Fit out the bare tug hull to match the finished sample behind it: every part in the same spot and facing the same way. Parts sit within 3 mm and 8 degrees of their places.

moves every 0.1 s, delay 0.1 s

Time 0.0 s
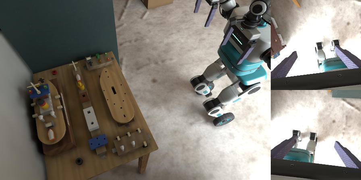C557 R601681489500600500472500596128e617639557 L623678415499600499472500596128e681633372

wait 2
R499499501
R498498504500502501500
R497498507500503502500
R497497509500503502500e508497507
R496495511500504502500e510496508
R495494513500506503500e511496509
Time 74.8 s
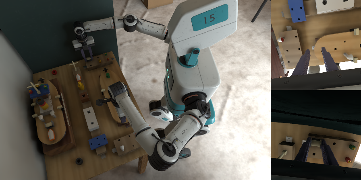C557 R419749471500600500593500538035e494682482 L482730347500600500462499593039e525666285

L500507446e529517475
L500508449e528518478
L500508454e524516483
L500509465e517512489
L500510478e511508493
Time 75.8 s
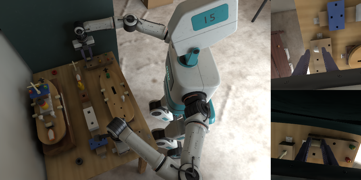C557 R419749471500600500593500538035e494682482 L483737313500600500462500593039e544678270

R500493500
R500485499
R502475495
R507470489
R513471479
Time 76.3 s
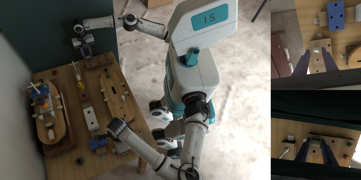C557 R420743470500600500593500538035e494679481 L483737313500600500462500592039e544678270

R519476470
R524483462
R527488457e507482503
R528492455
R527495454
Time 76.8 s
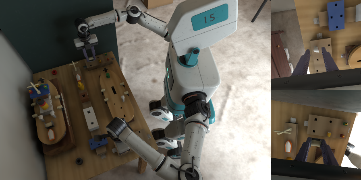C557 R431731453499600501593500538035e498669485 L483737313500600500462500592039e544678270

R527497455
R528497455
R528496454
R528497454
R527497455e500490480
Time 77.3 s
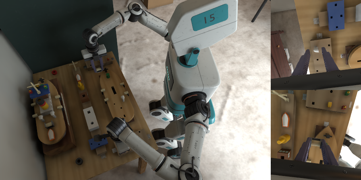C557 R444729430500600500593500538035e499663481 L483737313500600500462500592039e544678270

R527497455
R527497455
R527496455
R528496455
R528497455
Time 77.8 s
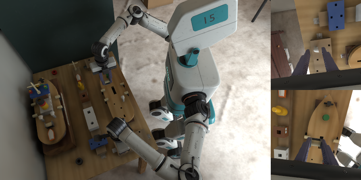C557 R461727403500600500593500538035e499659468 L483737313500600500462500592039e543679270

R527499455
R526501456e504495466
R525506459
R521512466 L500500500
R513516478
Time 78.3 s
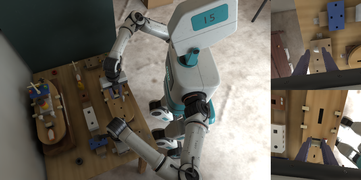C557 R476728380500600501593500538035e501657450 L483736313500600500462500592039e543678270

R506516489
R502510496
hold
hold
hold
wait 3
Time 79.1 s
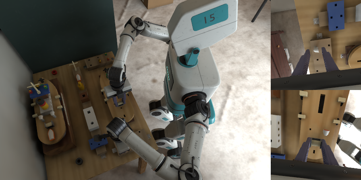C557 R479734373500600500593500538035e500659445 L483736313500600500462500592039e543678270

R502502498
R503505496
R503508496
R502509497
R501508498
R500507500
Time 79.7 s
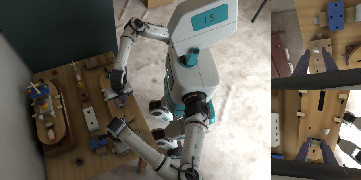C557 R481737372500600500593500538035e500660444 L483736313500600500462500592039e544678270

R499506501
R499505500
R500505500
R500505500
R500505500
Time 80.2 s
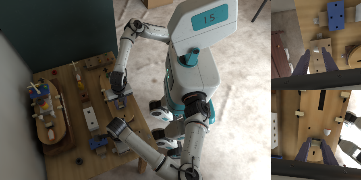C557 R480740372500600500593500538035e499662443 L483736313500600500462500592039e543678270

hold
hold
hold
R500502500
R500504500500500500510
hold
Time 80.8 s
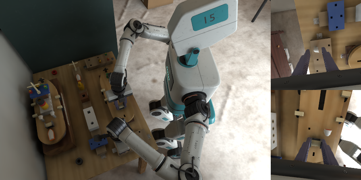C557 R480741372500600500593500538035e499662443 L483736313500600500462500592039e544678270

hold
R500501500
hold
hold
R501499500 L500501500500500500489
